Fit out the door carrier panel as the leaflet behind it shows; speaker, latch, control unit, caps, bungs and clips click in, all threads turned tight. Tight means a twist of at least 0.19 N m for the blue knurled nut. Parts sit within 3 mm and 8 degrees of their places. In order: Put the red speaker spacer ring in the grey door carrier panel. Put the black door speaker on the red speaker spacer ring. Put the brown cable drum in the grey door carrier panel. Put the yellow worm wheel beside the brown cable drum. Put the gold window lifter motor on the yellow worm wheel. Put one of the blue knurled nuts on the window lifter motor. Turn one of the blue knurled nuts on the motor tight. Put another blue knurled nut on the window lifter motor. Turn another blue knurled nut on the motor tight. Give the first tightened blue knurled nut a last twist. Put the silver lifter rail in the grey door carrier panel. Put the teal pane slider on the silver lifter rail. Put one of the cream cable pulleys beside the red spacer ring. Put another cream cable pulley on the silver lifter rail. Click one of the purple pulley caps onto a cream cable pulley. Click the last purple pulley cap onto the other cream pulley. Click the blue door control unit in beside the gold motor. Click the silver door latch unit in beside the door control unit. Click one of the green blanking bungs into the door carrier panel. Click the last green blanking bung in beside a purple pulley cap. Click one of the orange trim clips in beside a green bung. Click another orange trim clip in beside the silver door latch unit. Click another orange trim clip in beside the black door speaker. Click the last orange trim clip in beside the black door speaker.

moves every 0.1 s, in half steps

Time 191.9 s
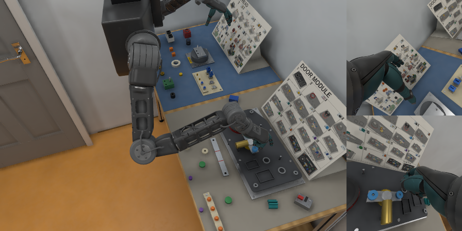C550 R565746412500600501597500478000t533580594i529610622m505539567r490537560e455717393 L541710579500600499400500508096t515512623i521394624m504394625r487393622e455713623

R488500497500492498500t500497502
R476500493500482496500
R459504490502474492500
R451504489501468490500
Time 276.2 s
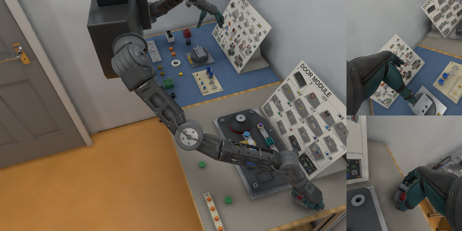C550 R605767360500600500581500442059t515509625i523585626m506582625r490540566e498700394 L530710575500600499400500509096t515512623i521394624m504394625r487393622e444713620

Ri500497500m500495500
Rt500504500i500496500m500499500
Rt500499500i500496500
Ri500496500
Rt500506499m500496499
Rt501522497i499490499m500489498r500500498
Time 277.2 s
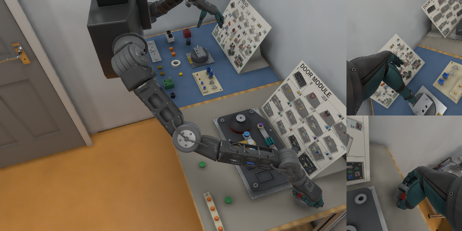C550 R604762361500600501583500444050t515514624i523579626m506579625r490540562e496700392 L530710575500600499400500509096t515512623i521394624m504394625r487393622e444713620

R469452520504474498500
R458460529504468498500r500500497
R458470533506466498500
R456480533506464498500e441484453
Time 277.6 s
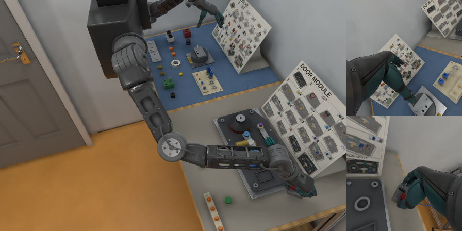C550 R596755367502600504593500464050t515514625i523579626m506579625r490540559e484700382 L530710575500600499400500509096t515512623i521394624m504394625r487393622e444713620

R456484533506464498500r500501498
R456488533506464496500
R458490533506464496500
R458492531506464496500r500501499
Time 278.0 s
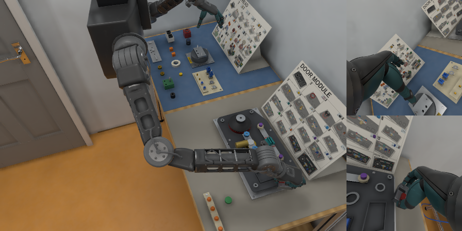C550 R587753374503600508599498488050t515514625i523579625m506579625r490541557e473696375 L530710575500600499400500509096t515512623i521394624m504394625r487393622e444713620

R458492531506466496500
R458494531506466496500
R458496531504466494500
R460498530504466494500
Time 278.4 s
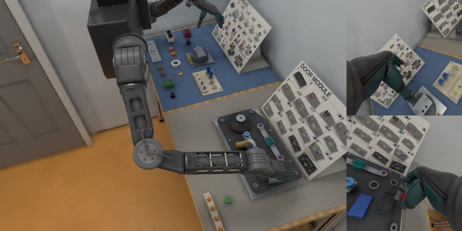C550 R578752381504599511599494512050t515514625i523579625m506578625r490542556e465692370 L530710575500600499400500509096t515512623i521394624m504394625r487393622e444713620

R462500528504470496500
R471502522504476496500
R479504515504484498500
R488504507502492498500
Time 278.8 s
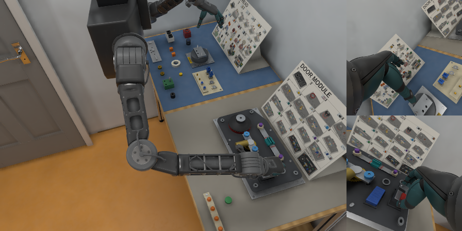C550 R572753385505599514596491527050t515514625i523579625m506578625r490542556e460691369 L530710575500600499400500509096t515512623i521394624m504394625r487393622e444713620

R496502502502496500500
hold
hold
R500504500498500502500
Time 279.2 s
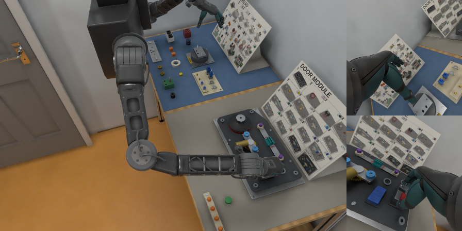C550 R572753385505599515596491528050t515514625i523579625m506578625r490542556e459692369 L530710575500600499400500509096t515512623i521394624m504394625r487393622e444713620

R500510500
R500512500
R500508498
R498502494
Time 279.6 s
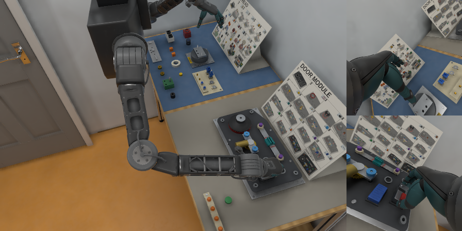C550 R572756385504599514596492528050t515514625i523579625m506578625r490542556e460693370 L530710575500600499400500509096t515512623i521394624m504394625r487393622e444713620

R495500490498500500500
R498500494492500502500
R500502500486500505500
R502504504482500507500
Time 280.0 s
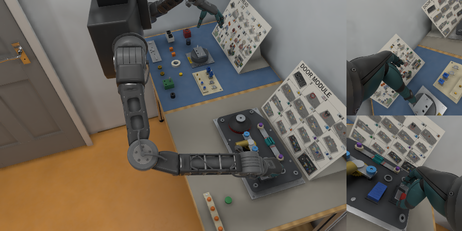C550 R572756384502600508596496529050t515514625i523579625m506579625r490542556e460691369 L530710575500600499400500509096t515512623i521394624m504394625r487393622e444713620

R502504504482500507500
R502504504486500505500
R502502502490500503500
R502504502
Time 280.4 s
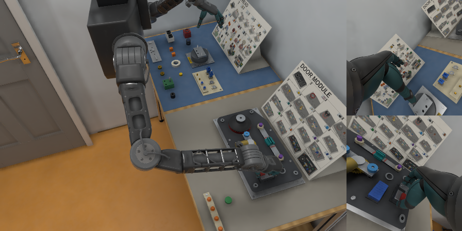C550 R572757385499600500596501529050t515514625i523579625m506578625r490542556e462690369 L530710575500600499400500509096t515512623i521394624m504394625r487393622e444713620

hold
R500502500
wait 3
R500506500
R498512498
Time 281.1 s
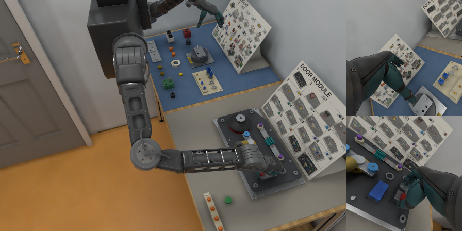C550 R572758385499600499596501529050t515514625i523578625m506578625r490542556e462691369 L530710575500600499400500509096t515512623i521394624m504394625r487393622e444713620

R496518498
R494522498
R492528498
R490532497t502542487i499481496m499481495r500501499
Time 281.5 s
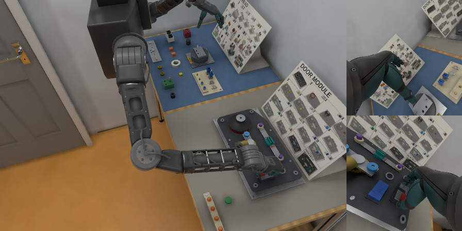C550 R572758385500600499596500529050t515513624i523577625m506577625r490542556e462691369 L530710575500600499400500509096t515512623i521394624m504394625r487393622e444713620

R490532497t503542487
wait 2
R492520498
R494508498
R496500500
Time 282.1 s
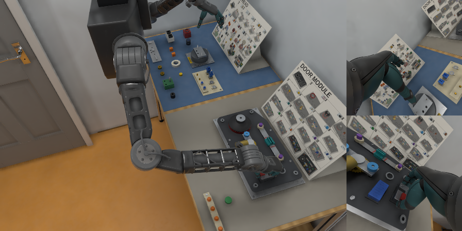C550 R572758385500600499596501529050t516513624i524578625m506578625r490543555e462691369 L530710575500600499400500509096t515512623i521394624m504394625r487393622e444713620

R500494500
R500494500t503541488i498480496m500479494
hold
hold
R500494500t501522497i499489499m499489498
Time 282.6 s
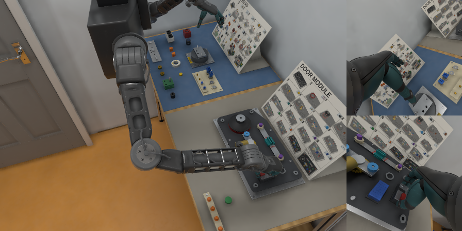C550 R572758385499600499596501529050t515514624i524578625m507578625r490543555e462691369 L530710575500600499400500509096t515512623i521394624m504394625r487393622e444713620

Rt500499500i500499500m499500500
R500492500t500498500i500502500m500502500
R500494498t500496500i500504500m500504500
Rt500490499i500510499m500510499r500499503
